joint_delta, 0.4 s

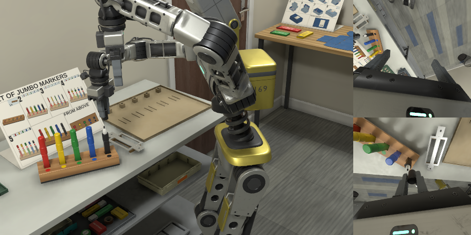R joints 82 30 -75 93 -96 102 93, 468 -118 213, -1 0 -100, -53 -85 1, 21. L joints -23 142 51 81 136 -108 33, 390 260 516, 0 0 -100, 0 100 0, 110. Torso joints 466. Base. Camera 361 1324 935, -10 -88 -47, -99 14 -4

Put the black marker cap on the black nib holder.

R494473491469485485495479 L500500500500500500500500 B500500500
